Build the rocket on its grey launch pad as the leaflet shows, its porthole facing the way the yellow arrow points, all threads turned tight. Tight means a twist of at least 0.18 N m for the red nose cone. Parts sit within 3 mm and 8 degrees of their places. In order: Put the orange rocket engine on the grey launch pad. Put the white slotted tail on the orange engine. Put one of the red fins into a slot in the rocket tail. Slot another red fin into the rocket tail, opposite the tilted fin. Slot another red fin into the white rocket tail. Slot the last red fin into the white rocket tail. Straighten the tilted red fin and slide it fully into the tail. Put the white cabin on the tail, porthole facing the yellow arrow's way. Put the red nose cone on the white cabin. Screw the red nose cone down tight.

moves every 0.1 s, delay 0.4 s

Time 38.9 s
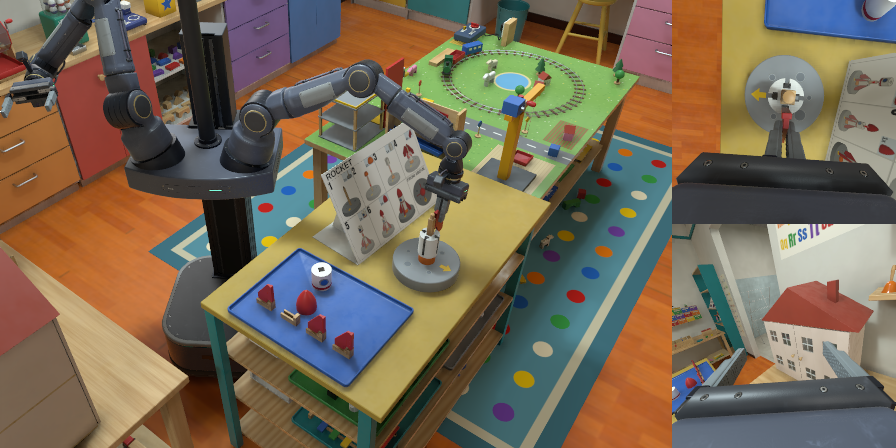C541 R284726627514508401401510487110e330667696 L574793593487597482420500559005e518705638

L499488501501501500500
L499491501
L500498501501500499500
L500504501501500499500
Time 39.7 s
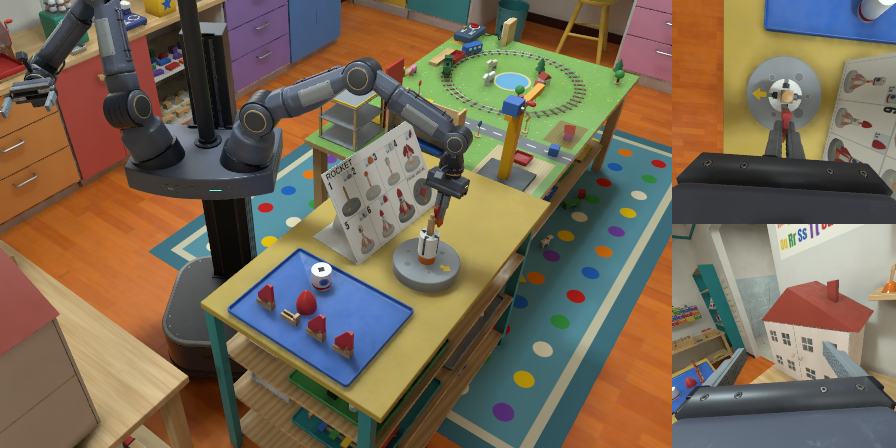C541 R284726627514508401401510487110e330667696 L574789593487598484420500560005e517703637

hold
L499502501
L499505501
L499507501
L500506500
hold
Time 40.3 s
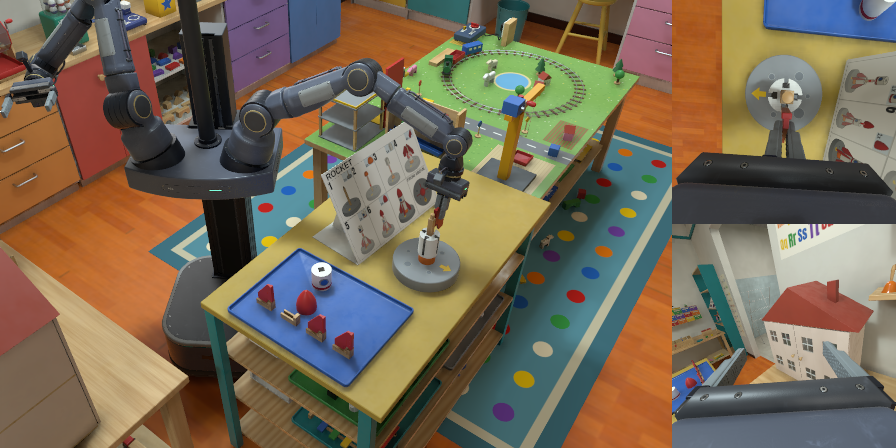C541 R284726627514508401401510487110e330667696 L574791593487598484420500560005e517703637

L499500500
hold
hold
hold
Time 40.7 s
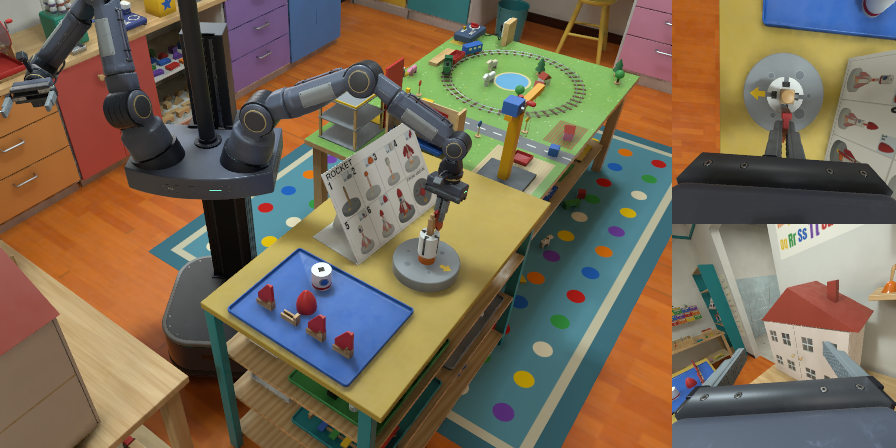C541 R284726627514508401401510487110e330667696 L574794593487598484420499560005e518704637

L499509500
L499520500
L499526501
L498535499e508518501
L498530498501500500500
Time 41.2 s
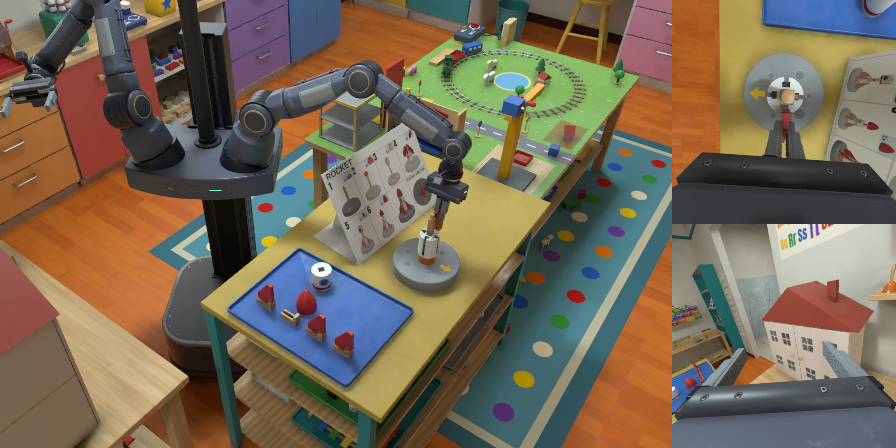C541 R284726627514508401401510487110e330667696 L574794593487598484420500560005e518705637

L497527499501500499516
L497519498501500500500
hold
hold
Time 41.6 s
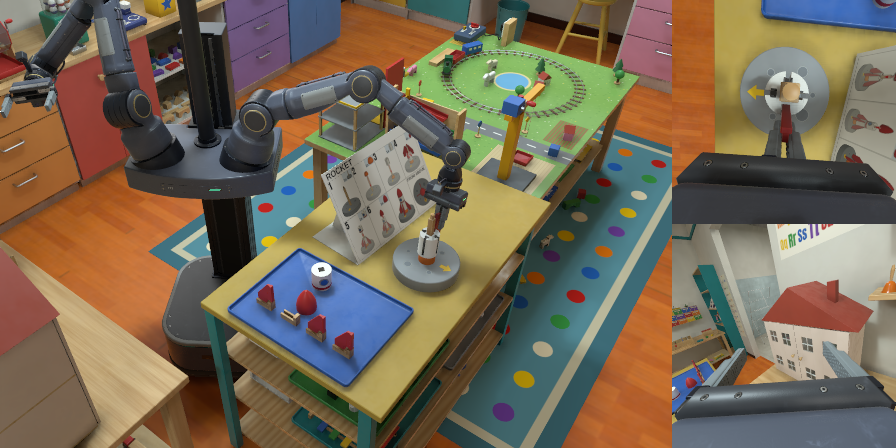C541 R284726627514507401401510487110e330667696 L574802594487598483420500560006e521709638

hold
hold
hold
hold
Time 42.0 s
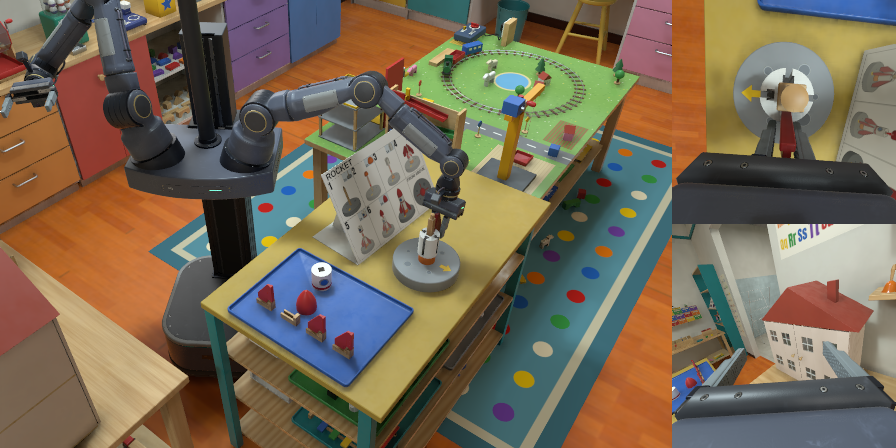C541 R284726627514508401401510487110e330667697 L574808593487598483420499560022e522713637

L501490502
L502479503
L502466504
L502455504500500499500
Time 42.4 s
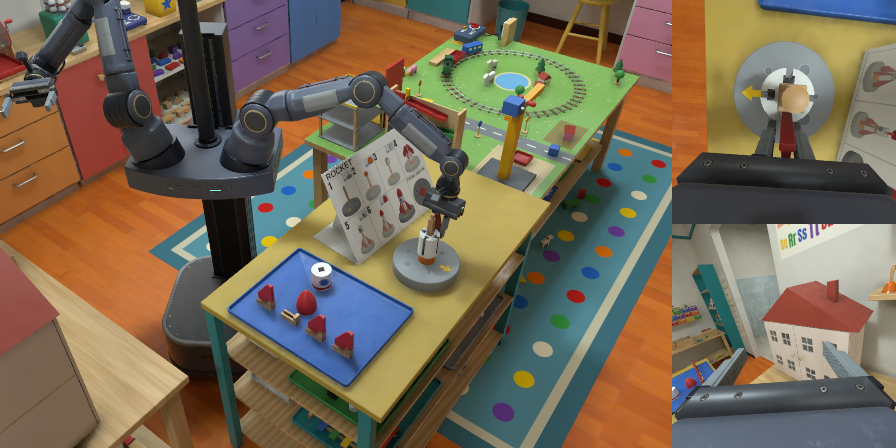C541 R284726627514508401401510487110e330667696 L574808593487598484420500560022e522712637

L501445502501501495500
L498441497501503489500
L491451486501507482500
L483467475501512477503
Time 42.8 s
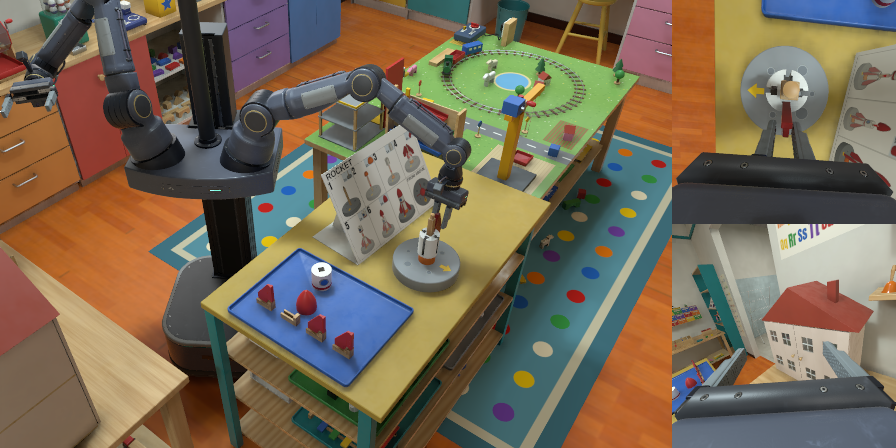C541 R284726627514508401401510487110e330667696 L575797594488598484420500560022e520708638

L474488463501517477500
L467504454500521479500
L464514451500522486500
L460518450501523492500
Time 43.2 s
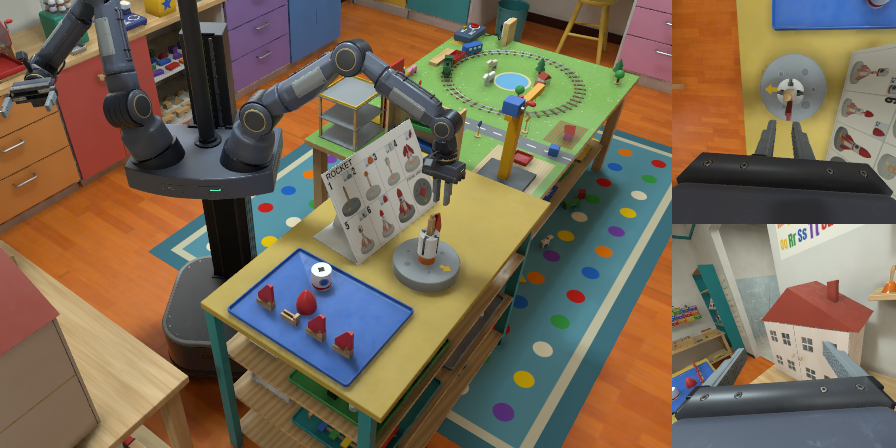C541 R284726627514508401401510487110e330667696 L573775591507599485426515566022e510690640

L460520451502523495500
L460520451503523497503
L459521450503524497500
L460520452502523497500
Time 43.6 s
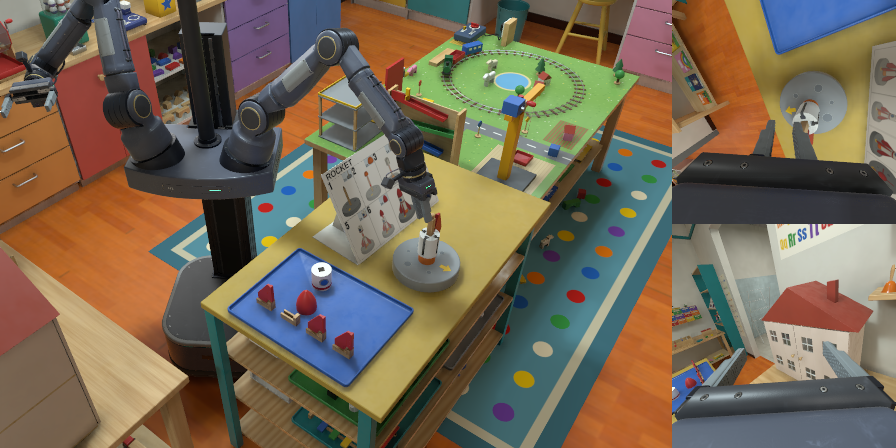C541 R284726627514508401401510487110e330667696 L558777571528594479457531585025e500681635

L459520452503523497500
L460519453504523498500
L459520454508523500500
L458521454512523501500
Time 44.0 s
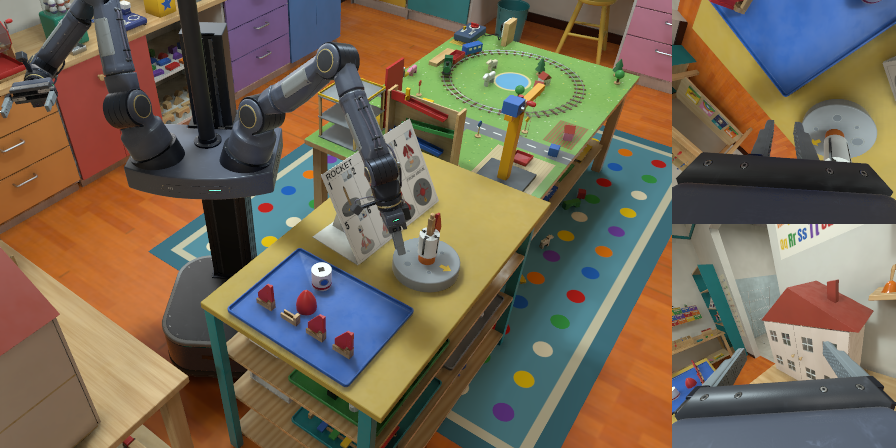C541 R284726626514508401401510487110e330667696 L541787549524593474491529595028e500685624

L461520457514522500500
L463518460513521499500
L467516465510518498500
L477511473506514498500
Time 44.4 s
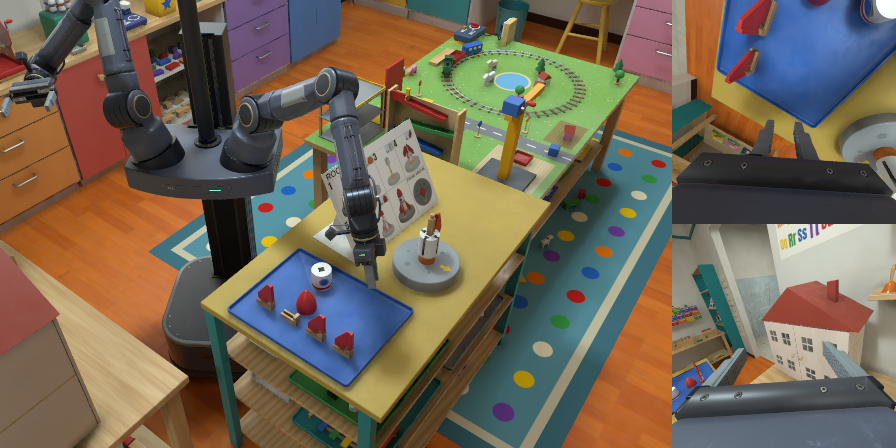C541 R284726627514508401401510487110e330667696 L522796528516596477526519595028e500696609

L485507481502510498500
L489505487500506499500
L495501494499503499500
hold
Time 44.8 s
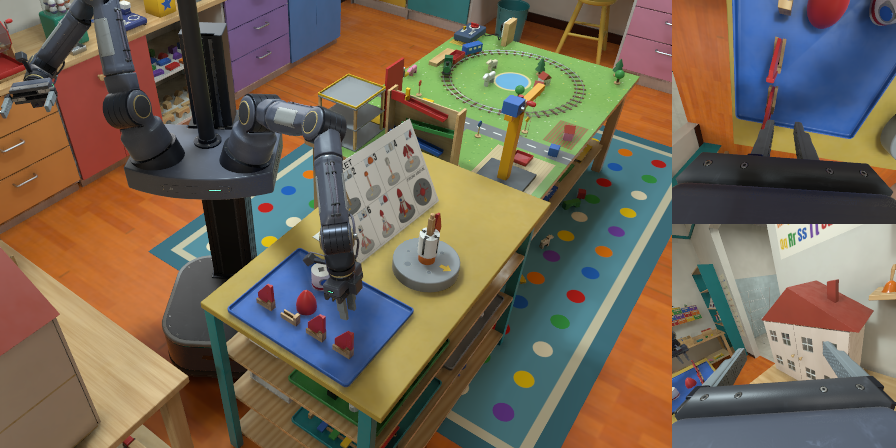C541 R284726626514508401401510487110e330667696 L507804511513599490553501585028e492714590

hold
hold
hold
hold
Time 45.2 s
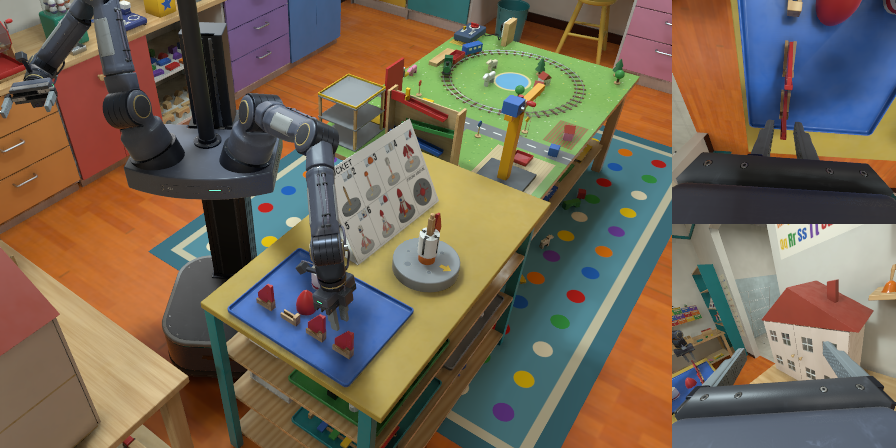C541 R284726626514508401401510487110e330667697 L503806506514598490560500580028e487720584

hold
hold
hold
L500499502
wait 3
L501508501
L503517500
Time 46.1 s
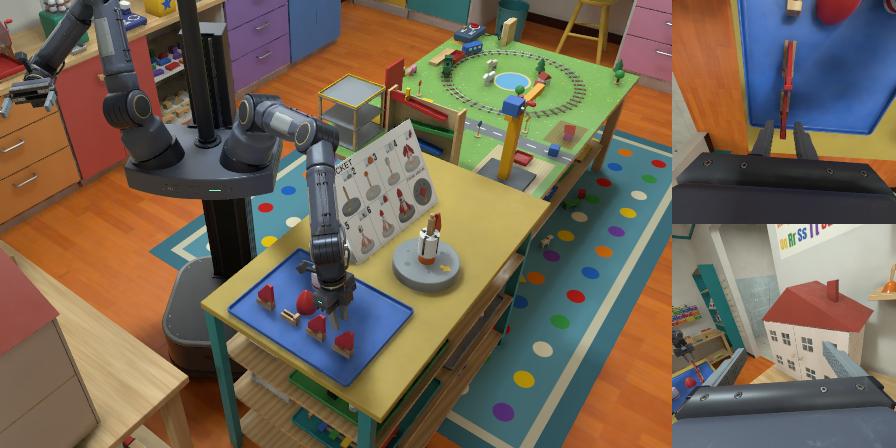C541 R284726626514508401401510487110e330667696 L503806506514598490560500580028e488720585

L504524499
L504527499
L503522499
L502515499
L501506500
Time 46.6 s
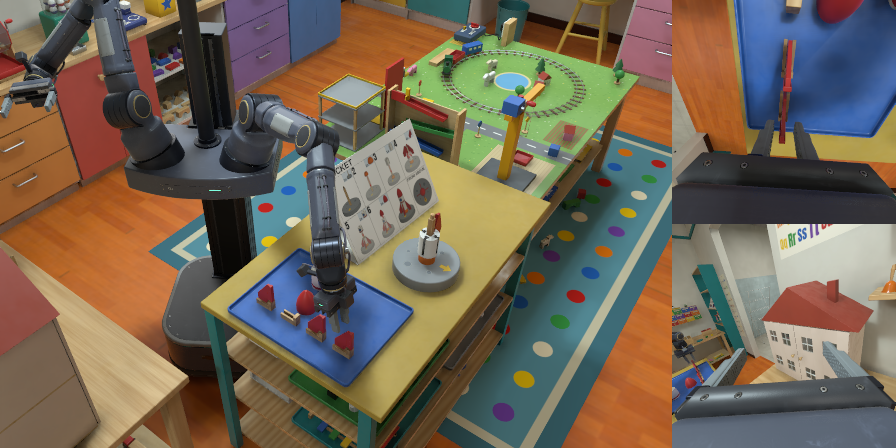C541 R284726626514508401401510487110e330667696 L504810506514598490560500580028e488722584

L500502501
hold
L499499501500500500472
hold
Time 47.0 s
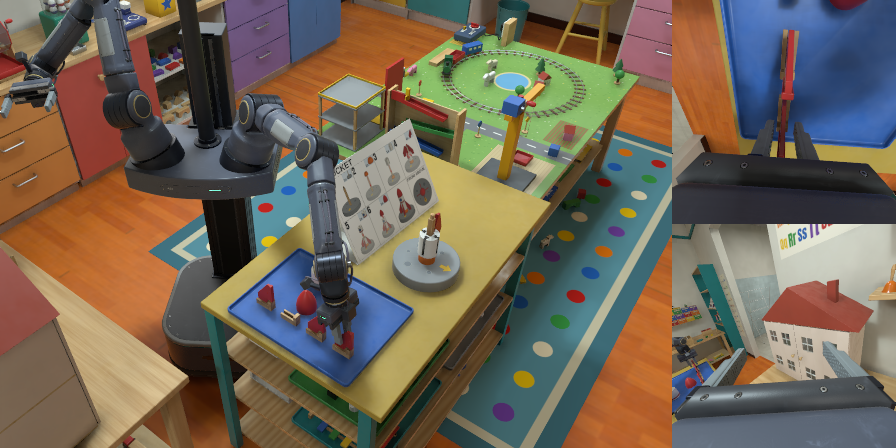C541 R284726626514508401401510487110e330667696 L505819505514598490560500580028e487730582

hold
hold
hold
hold
hold
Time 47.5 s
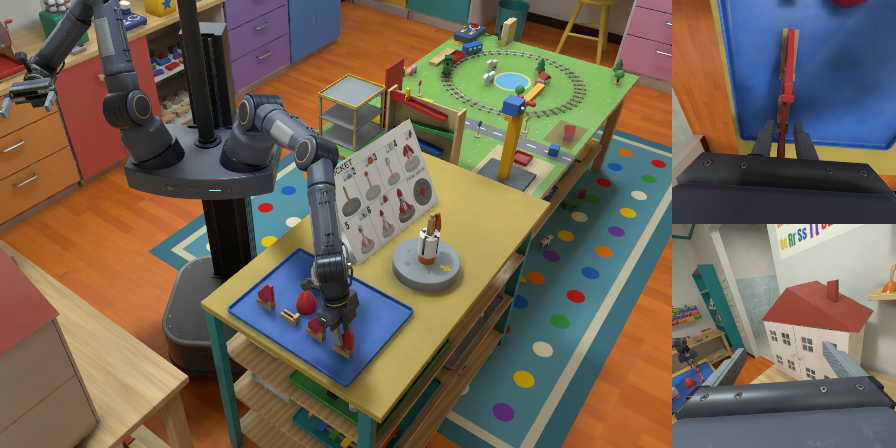C541 R284726626514508401401510487110e330667697 L505820505514598490560500580023e487730582

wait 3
L500490501
L501480501500499500500
L503473505500497500500
L508470511500494500500
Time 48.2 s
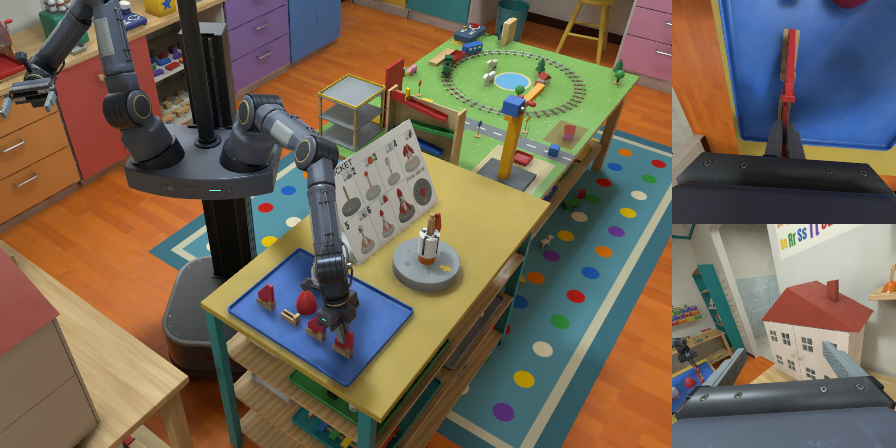C541 R284726626514508401401510487110e330667697 L505820505514598489560500580005e487730582

L518474522497486500500e517471520
L528481534494478501500e523466529
L535484542489473502500
L538485545486471502500
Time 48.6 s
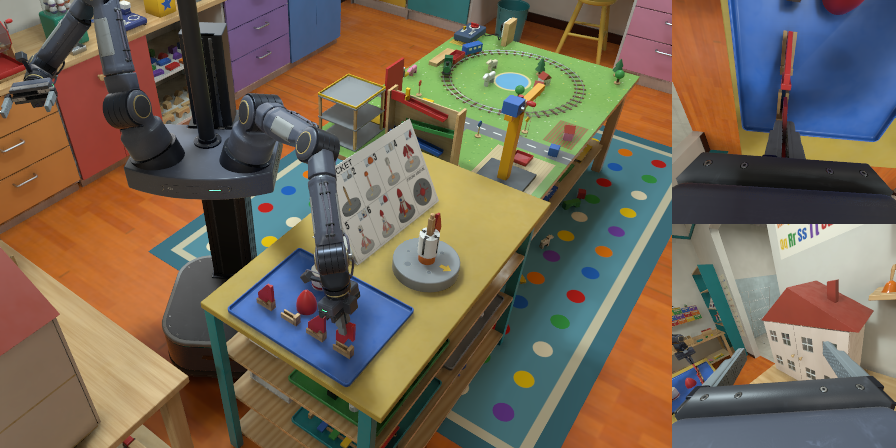C541 R284726626514508401401510487110e330667697 L507811506514598490557500582005e488725583

L539485546484471503500
L539485546485470504500
L538486547490470504500
L538487548496470505500
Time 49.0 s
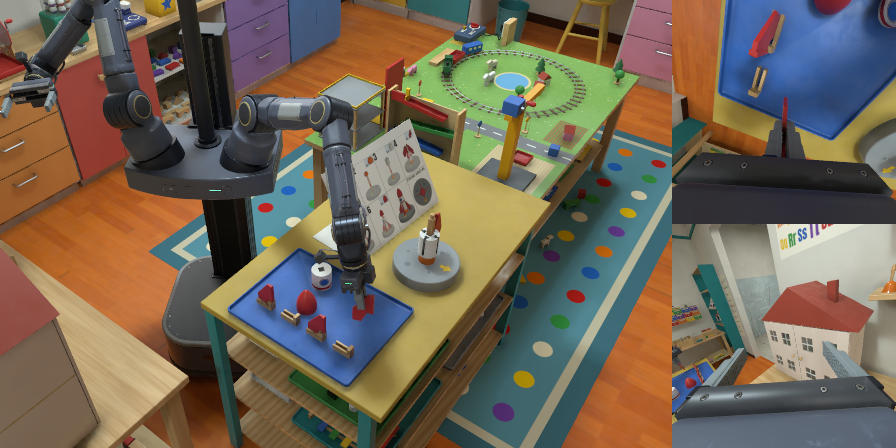C541 R284726626514508401401510487110e330667696 L520803521517597483527512596005e496709596

L537487549503470506500
L537487551509469507500
L536487551514469508500
L532489549516471509500
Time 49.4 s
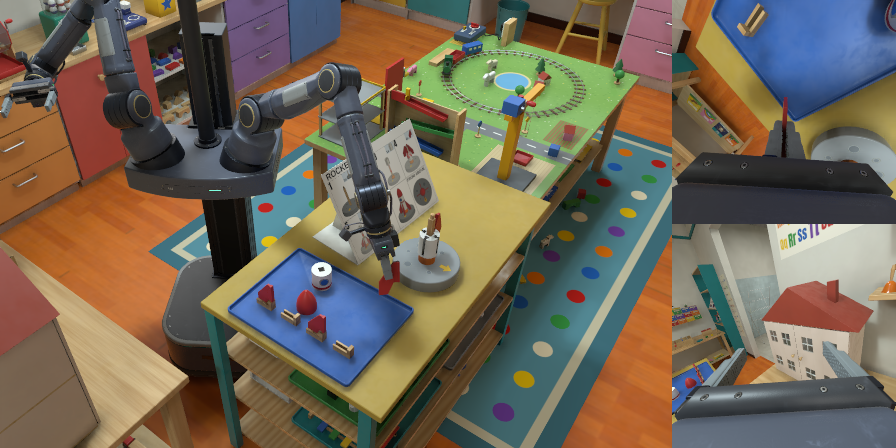C541 R284726626514508401401510487110e330667696 L537797542523594474481530593005e501695613

L526492541514475508500
L519497530510481505500
L511505518505489502500
L505509508502495500500
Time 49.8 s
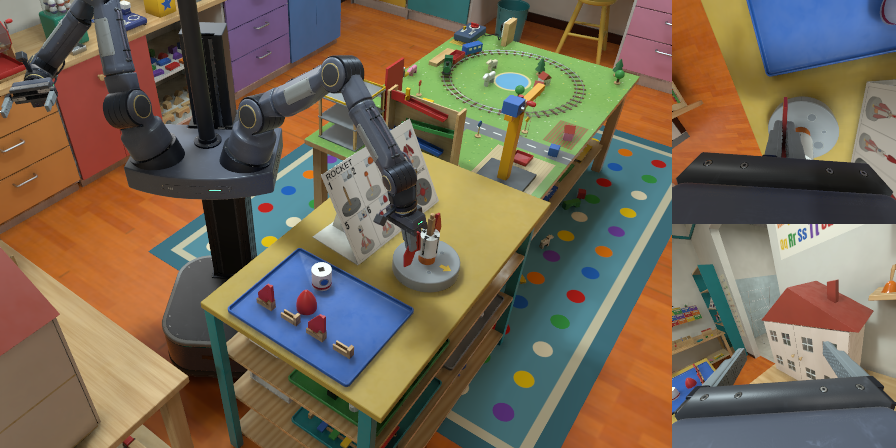C541 R284726627514508401401510487110e330667696 L553791564519598498437513577005e503692619

L502506503
hold
hold
hold
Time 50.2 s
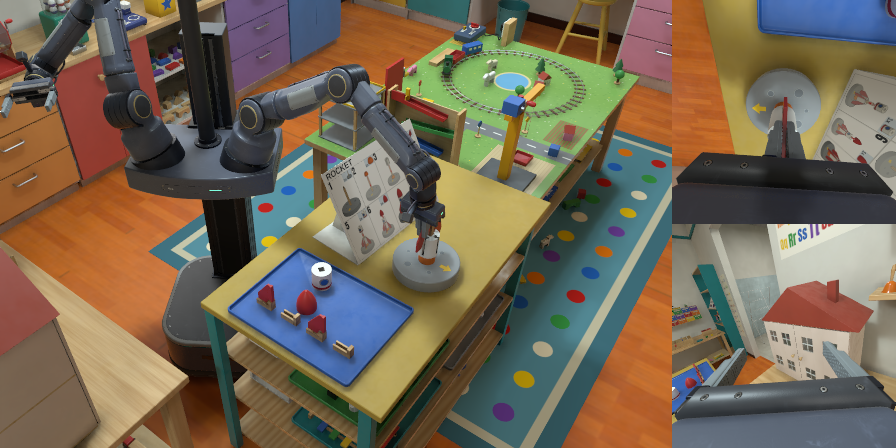C541 R284726626514508401401510487110e330667696 L561792575510598514420500559005e507698618

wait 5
L499500500
hold
hold
hold
L498502500
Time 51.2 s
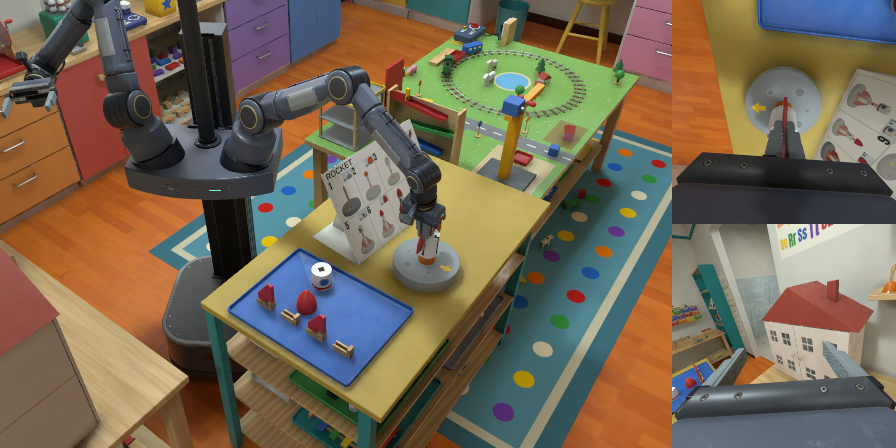C541 R284726626514508401401510487110e330667696 L561793575510598515419500559005e507699617

L498506500
L498507500
L499506501
L500503500499501500500
L500500500
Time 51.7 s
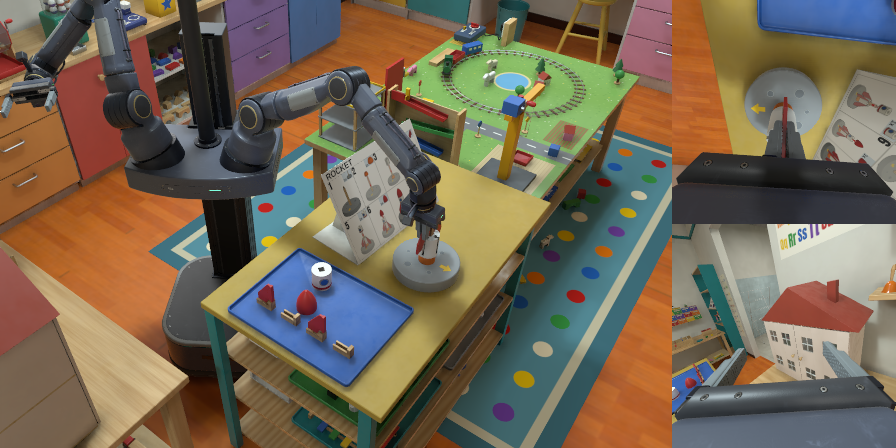C541 R284726626514508401401510487110e330667696 L561794575510598515419500559005e507699617

hold
hold
L499509501
L499520501
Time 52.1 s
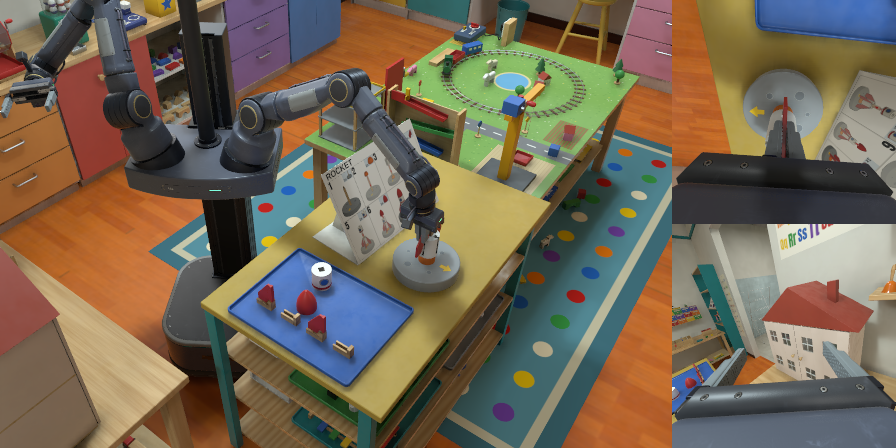C541 R284726626514508401401510487110e330667696 L561797575510598514420500560005e508700616

L500526500
L500526500
L499521500
L499513501500500500517
L499506500
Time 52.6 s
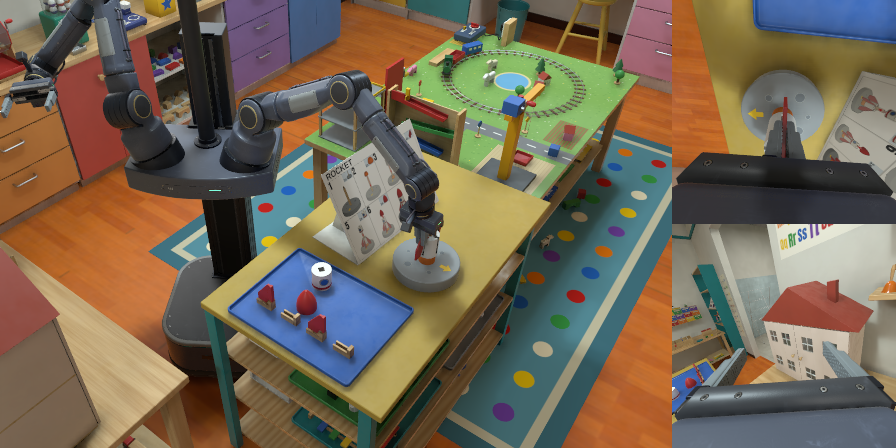C541 R284726627514508401401510487110e330667696 L560801575510598514420500560005e508702616

hold
hold
hold
hold
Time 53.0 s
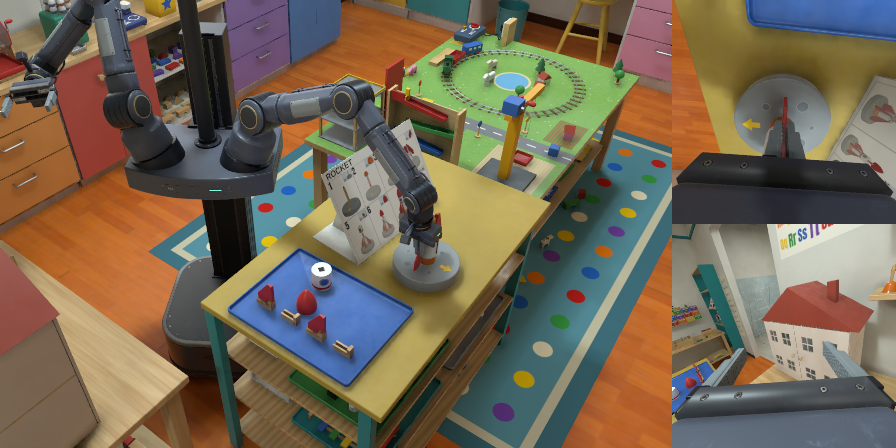C541 R284726626514508401401510487110e330667696 L560810575510598514420500560005e510708614

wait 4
L499490500
L498481498
L496471496
L494465495
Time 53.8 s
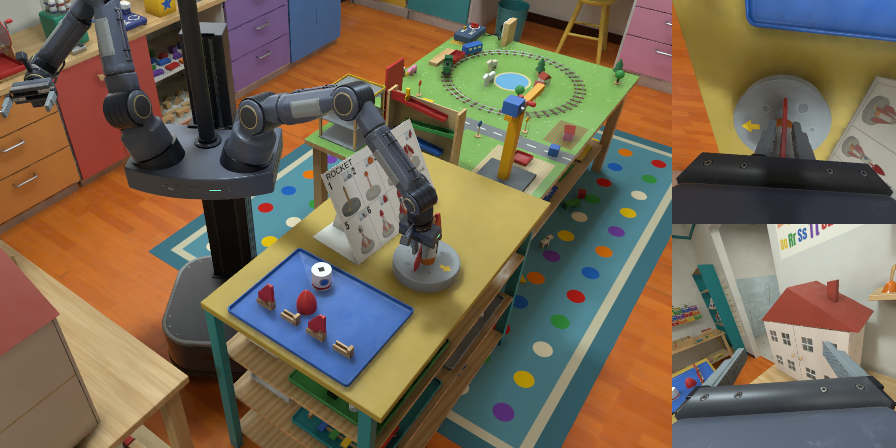C541 R284726626514508401401510487110e330667696 L560811575510598514420500560022e510708613

L490468491497504497500
L483477485492510495500
L472489476488518493500
L462501469486524492503e488477512
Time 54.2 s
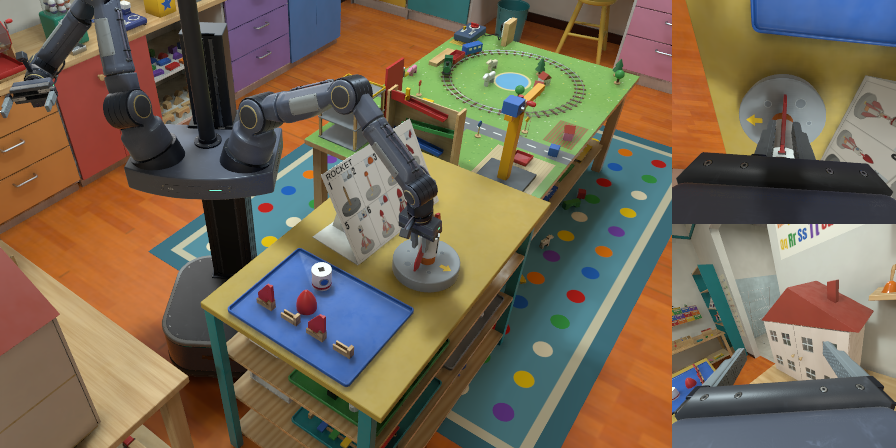C541 R284726626514508401401510487110e330667696 L559801574510598514420500560022e509704614

L455507466486528492500
L450508464487531493505
L448508464493531495500
L449508466499529496500
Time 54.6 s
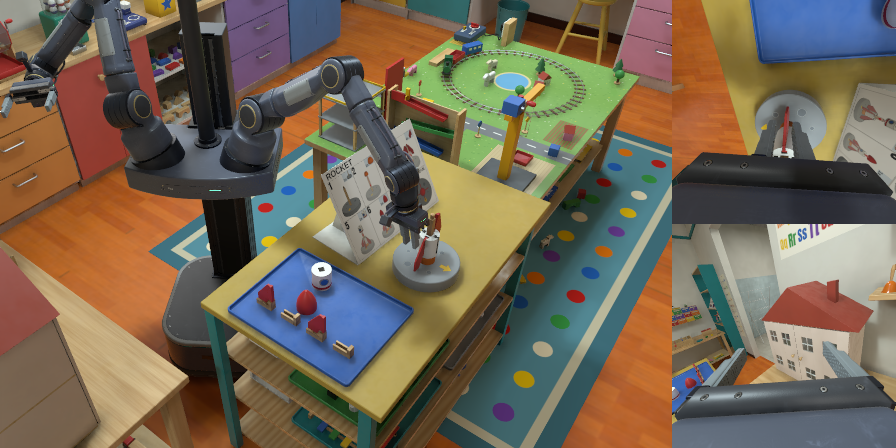C541 R284726627514508401401510487110e330667696 L550794565520598498434515574022e503692618

L449509467503529496500
L450509469505528495500
L449509469509528493500
L451509470512527491500
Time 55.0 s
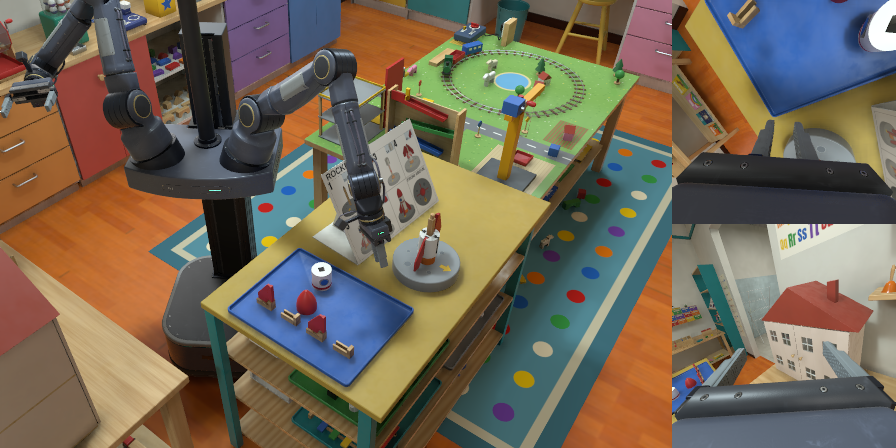C541 R284726627514508401401510487110e330667696 L528798550522594474475531592027e498687619

L454508472512525490500
L456508473511524489500
L465506478507520490500
L472504483504516493500
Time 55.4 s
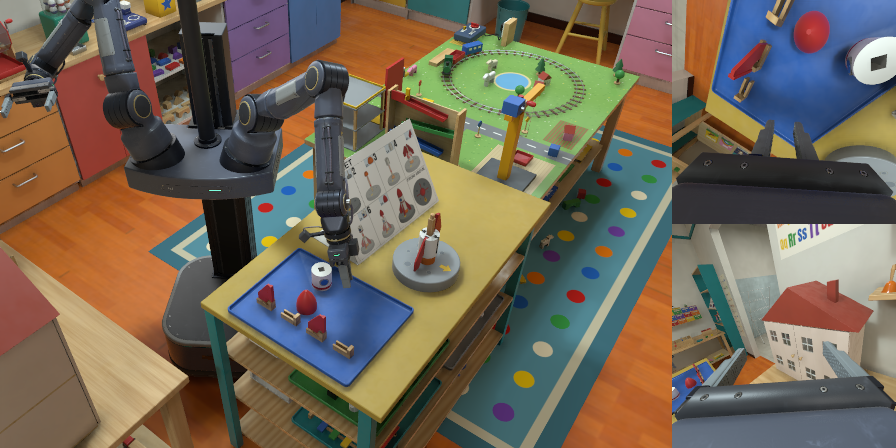C541 R284726626514508401401510487110e330667696 L506802535519595476519521596027e493691608

L481503488502511496500
L487502492500507498500
L494500496499504500500
L499499500
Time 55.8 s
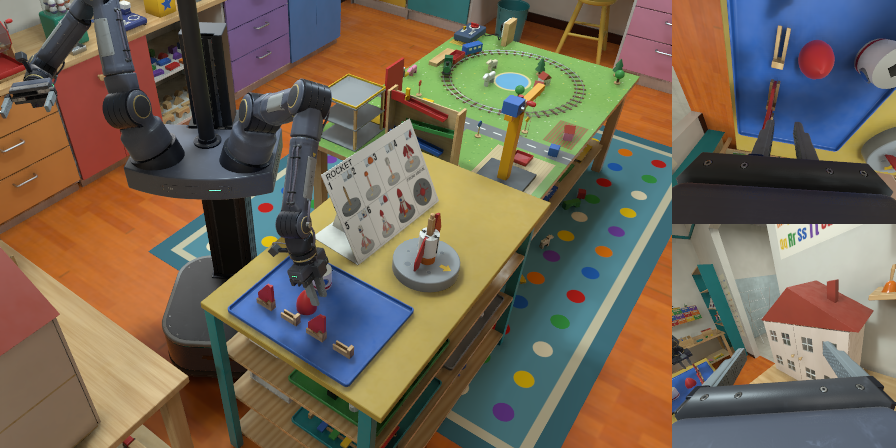C541 R284727626514508401401510487110e330667696 L488805524527595482552502585027e483697594

hold
hold
hold
hold
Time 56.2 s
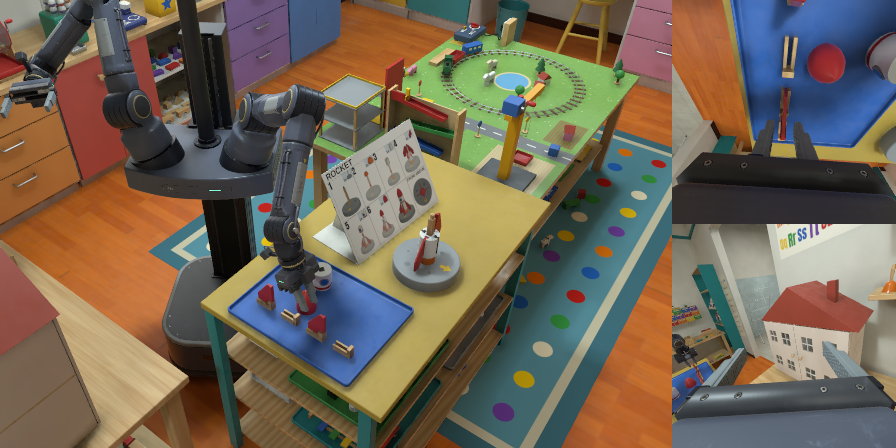C541 R284726626514508401401510487110e330667696 L483806521527594480560500580027e480699590

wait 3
L503508500
L506517498
L508524496500499500500
L508526494
L506521496
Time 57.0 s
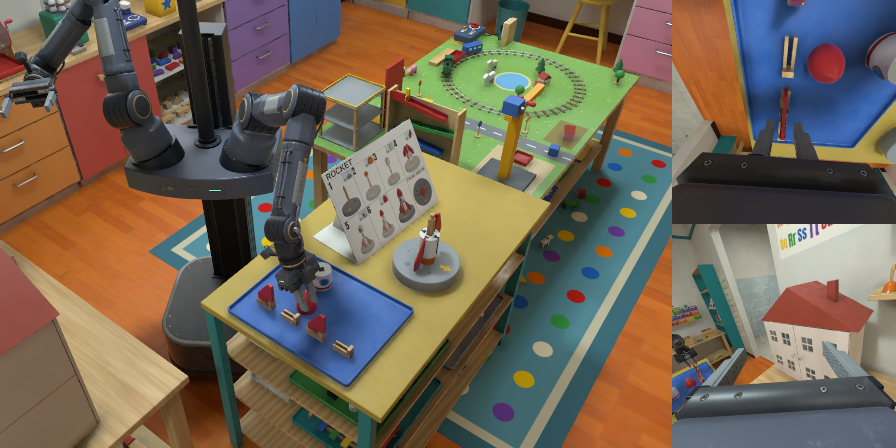C541 R284726626514508401401510487110e330667696 L484806521527594479560500580027e480699590

L505514498
L503506499
hold
hold
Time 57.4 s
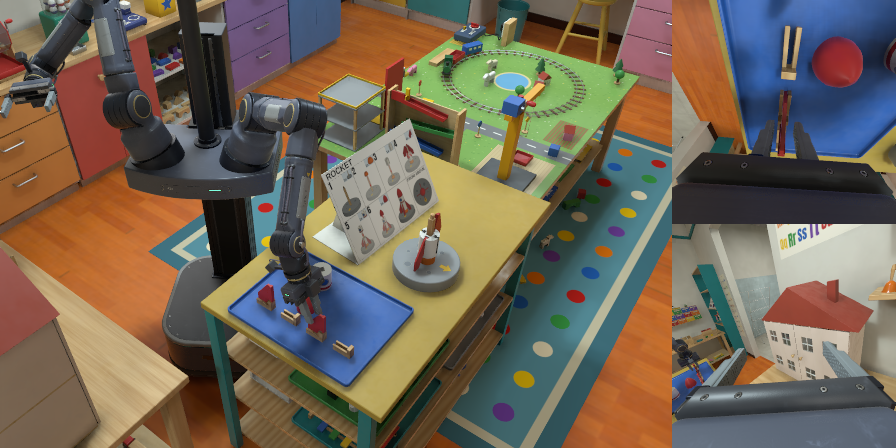C541 R284726626514508401401510487110e330667696 L487817519527594480559500580027e480706586

L500499501500500500473
hold
hold
hold
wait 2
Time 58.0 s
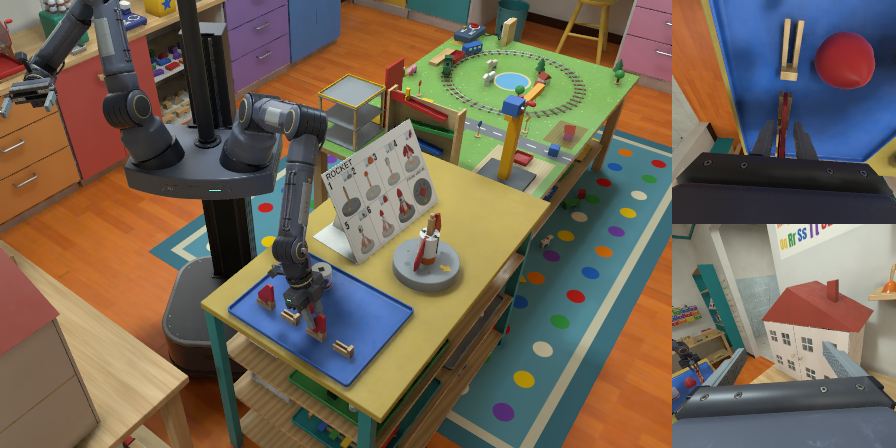C541 R284726626514508401401510487110e330667696 L488820518527594480559500580027e481709585

hold
hold
hold
hold
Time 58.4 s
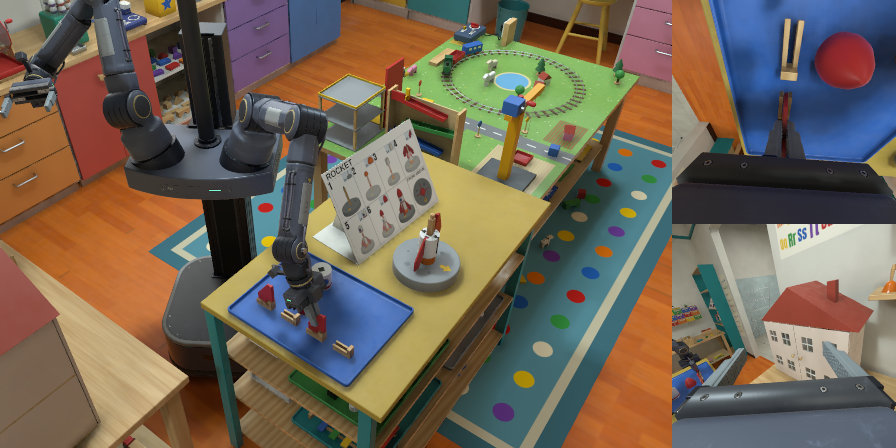C541 R284726626514508401401510487110e330667696 L488820518527594480559500580005e481709585

L500491501
L500481501
L503473504
L508470510
L520475521
L530483532
L538486539e522479532
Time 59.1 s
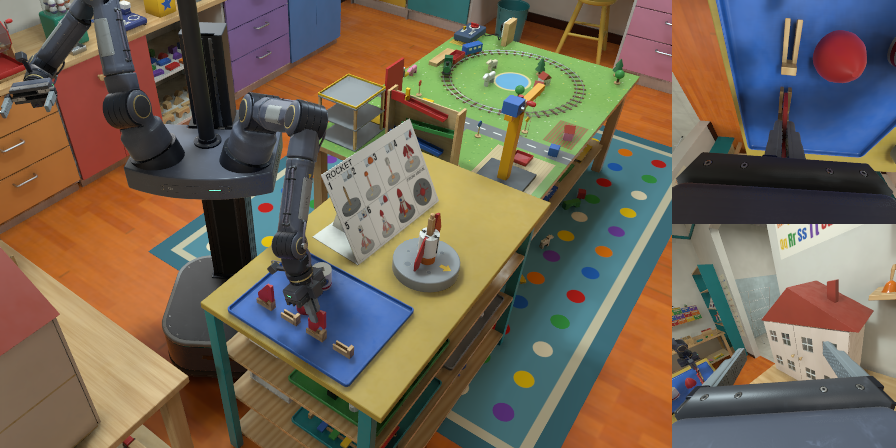C541 R284726626514508401401510487110e330667696 L488815518527594480560500580005e481707586

L541488542e522481535
L542488544
L543488545
L543488544
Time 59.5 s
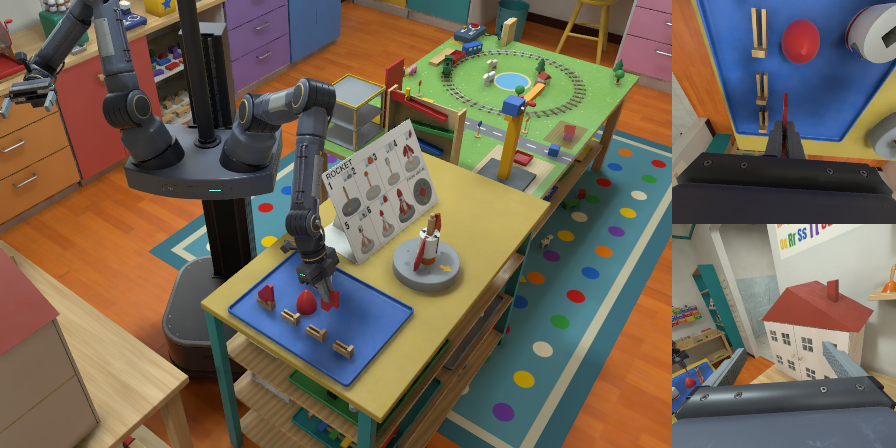C541 R284726626514508401401510487110e330667696 L498805529527594480559500580005e486697595

L542488543
L543487544
L542488545
L542488544
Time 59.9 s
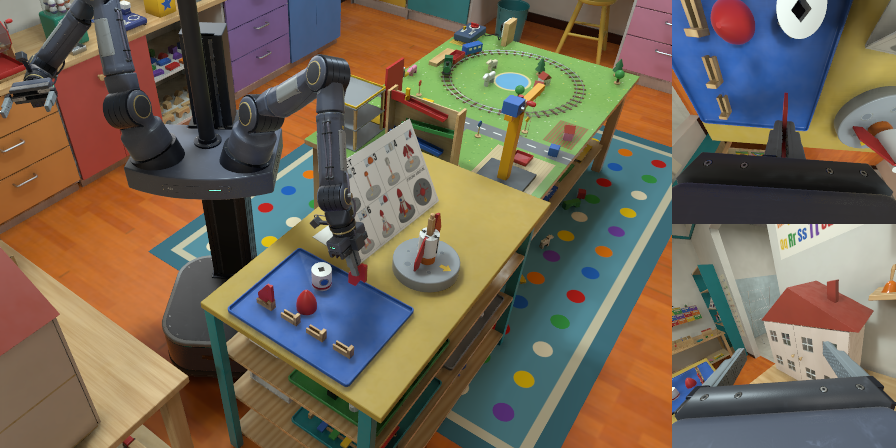C541 R284726626514508401401510487110e330667696 L517800548527594480560500580005e494689611

L542488543
L541488542
L538490539
L531494532
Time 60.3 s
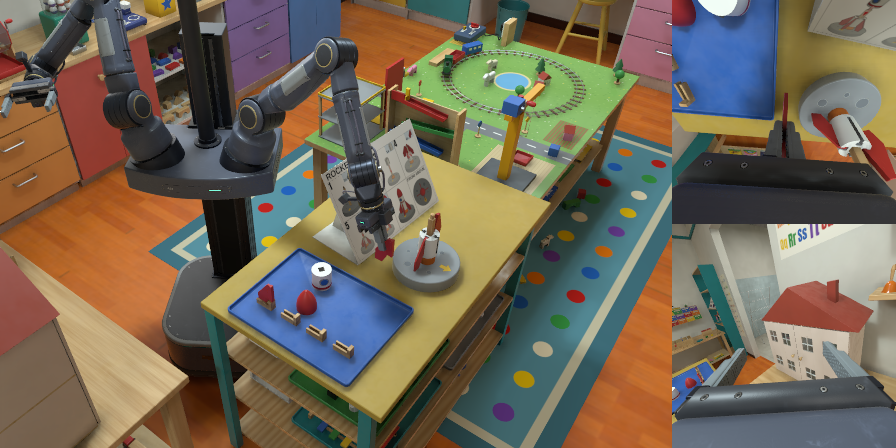C541 R284726627514508401401510487110e330667696 L536795567527594480559500580005e499683627

L524498525
L514505515
L506510507
L501507502
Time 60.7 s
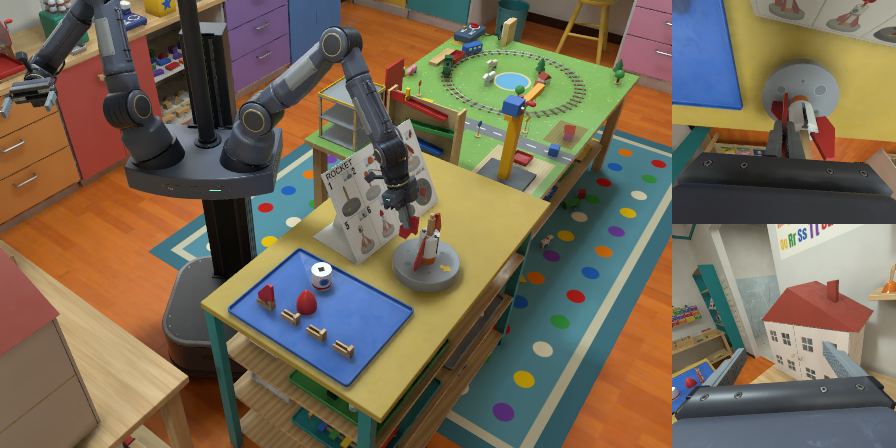C541 R284726627514508401401510487110e330667696 L553790585527594480559500581005e502682641

hold
hold
hold
hold
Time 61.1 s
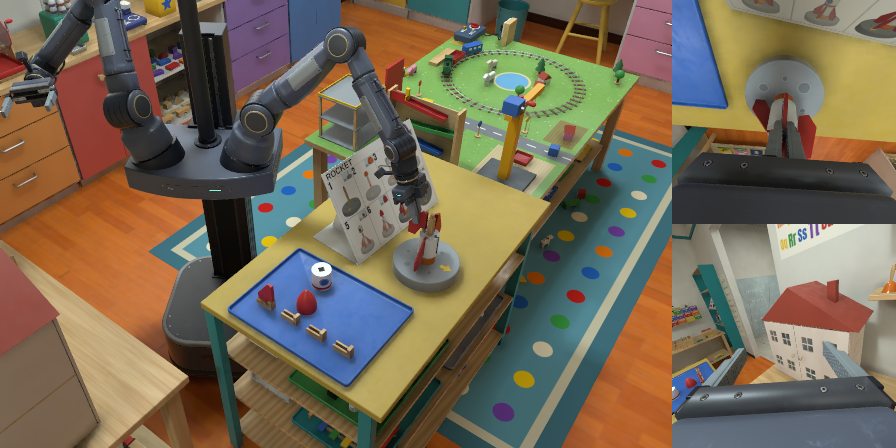C541 R284726627514508401401510487110e330667696 L559793591527594480559500580005e505684645

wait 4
L499500499
hold
hold
hold
L499502500
L499505499500500499500
L499507499
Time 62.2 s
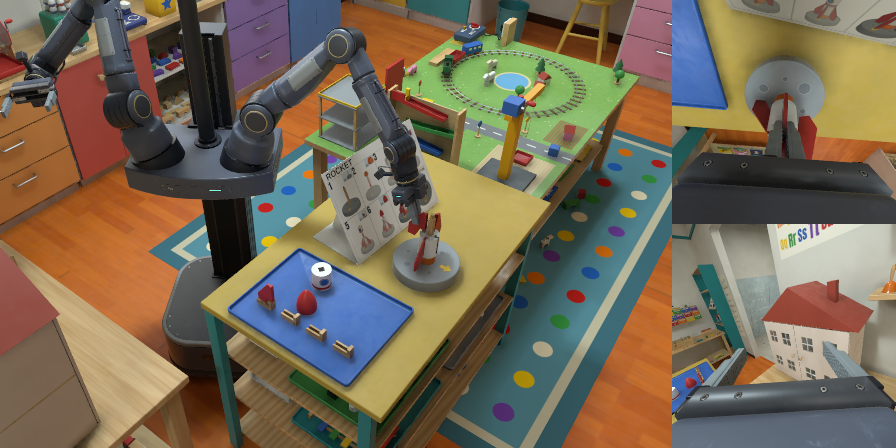C541 R284726627514508401401510487110e330667696 L559793590527594480559500580005e505684645

L499506499
L499504500
hold
hold
L500510500
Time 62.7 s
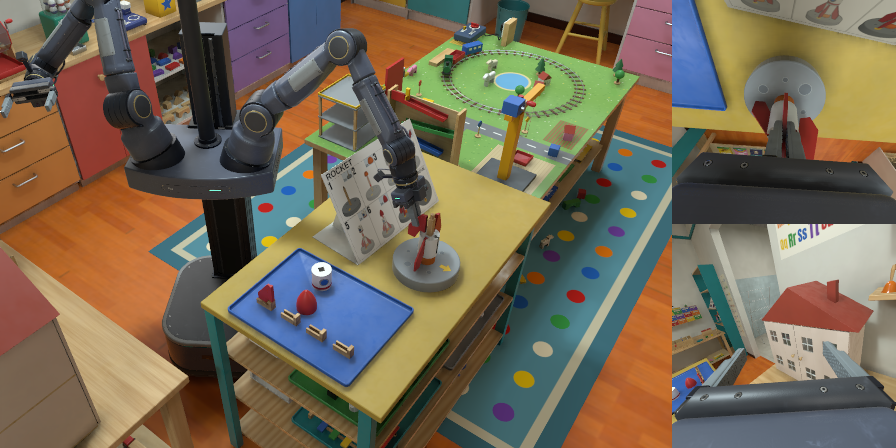C541 R284726627514508401401510487110e330667696 L559795590528594480559499580005e506685644

L500520500
L500526500
L499526500
L499521500
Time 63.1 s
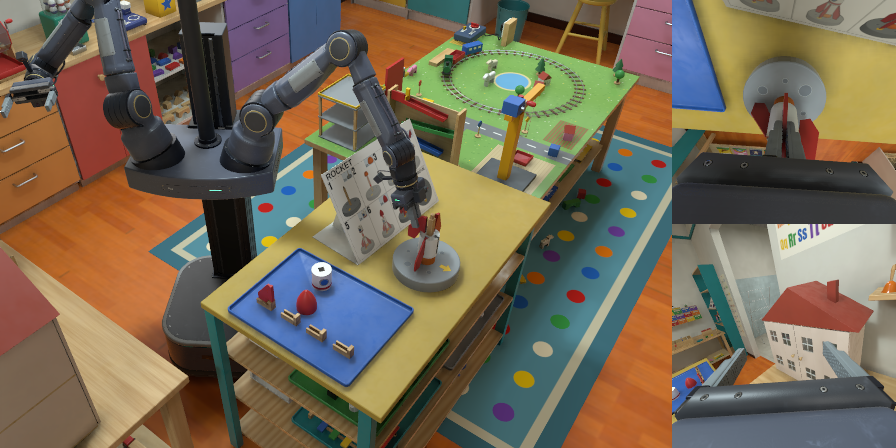C541 R284726627514508401401510487110e330667696 L559796590528594480559499580005e506685643

L499513500499500500517
hold
hold
L500500500
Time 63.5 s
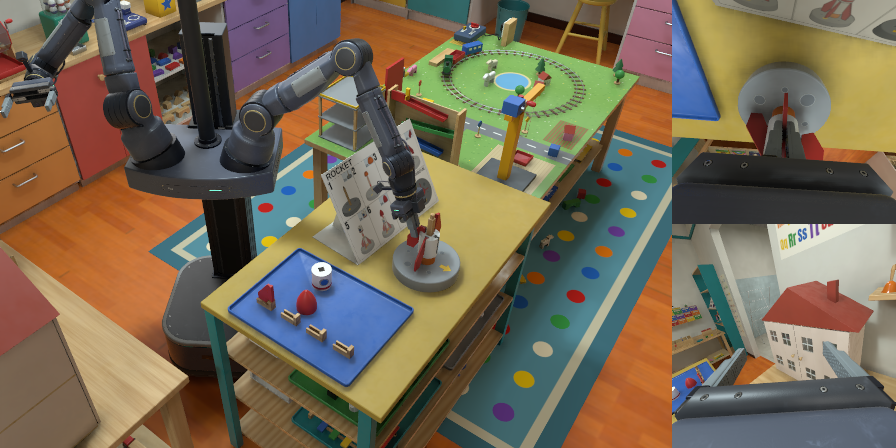C541 R284726627514508401401510487110e330667696 L559807590528594480559500580005e510691639

L500500500
hold
hold
hold
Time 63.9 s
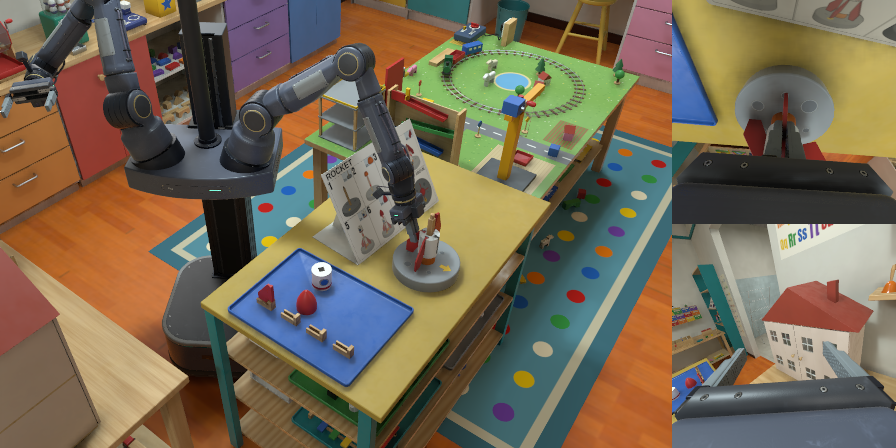C541 R284726627514508401401510487110e330667696 L558810590528594479559500580012e512693638

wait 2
L497491502
L494480505
L490469507
L486465506501500500500
L478470501502500501500
